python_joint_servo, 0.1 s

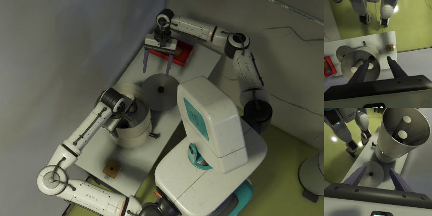R joints 78 39 -79 65 -71 90 -102, 520 -203 245, -22 43 -87, 81 58 8, 88. L joints 103 31 -89 110 102 -93 -85, 393 89 354, 1 0 -100, -26 96 -1, 70. Torso joints 386. Base. Camera -65 289 1696, 28 -25 -93, -68 -73 -1
right.servo_j([1.358, 0.684, -1.380, 1.131, -1.238, 1.576, -1.785])
right.gripper.move(0.088)
left.servo_j([1.798, 0.534, -1.559, 1.925, 1.788, -1.616, -1.477])
left.gripper.move(0.070)
torso.move(0.386)
base.move(0.000, 0.000, 0.000)

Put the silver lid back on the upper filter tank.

right.servo_j([1.324, 0.720, -1.455, 1.292, -1.416, 1.453, -1.719])
right.gripper.move(0.074)
left.servo_j([1.813, 0.697, -1.540, 2.101, 1.827, -1.631, -1.319])
